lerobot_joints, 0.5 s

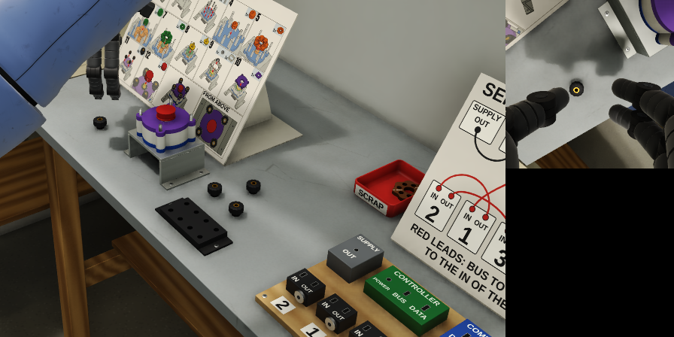R joints 124 8 -112 113 -62 25 -31, 603 120 116, 0 0 -100, -70 -72 0, 43, tips 0 -33 177, 15 32 178, -15 32 178. Torso joints 547. Camera -158 -977 832, 60 57 -56, 71 -70 5
{"j1.pos": 124.0, "j2.pos": 8.1, "j3.pos": -111.5, "j4.pos": 113.3, "j5.pos": -62.1, "j6.pos": 24.7, "j7.pos": -30.9, "grip.pos": 28, "thumb_x.pos": 0.0, "thumb_y.pos": -33.4, "thumb_z.pos": 176.8, "index_x.pos": 15.2, "index_y.pos": 32.3, "index_z.pos": 178.1, "middle_x.pos": -15.2, "middle_y.pos": 32.3, "middle_z.pos": 178.2, "t1.pos": 546.8}

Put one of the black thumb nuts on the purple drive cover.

{"j1.pos": 121.8, "j2.pos": 2.7, "j3.pos": -116.1, "j4.pos": 112.0, "j5.pos": -56.1, "j6.pos": 20.4, "j7.pos": -61.6, "grip.pos": 12, "thumb_x.pos": 0.0, "thumb_y.pos": -17.5, "thumb_z.pos": 172.9, "index_x.pos": 15.2, "index_y.pos": 19.6, "index_z.pos": 175.6, "middle_x.pos": -15.2, "middle_y.pos": 19.2, "middle_z.pos": 175.7, "t1.pos": 546.2}
